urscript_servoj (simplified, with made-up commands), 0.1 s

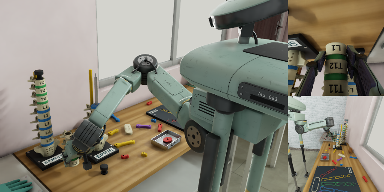R joints 11 109 -101 128 -115 92 -54, 621 272 73, 64 -8 -77, 12 99 0, 45. Torso joints 610. Base. Camera -213 674 720, 68 -62 -39, -66 -75 3
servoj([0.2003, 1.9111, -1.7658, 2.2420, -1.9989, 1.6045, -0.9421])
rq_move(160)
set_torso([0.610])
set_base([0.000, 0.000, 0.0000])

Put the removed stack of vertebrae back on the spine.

servoj([0.2630, 1.9339, -1.6267, 2.2499, -1.9293, 1.6519, -1.0407])
rq_move(185)
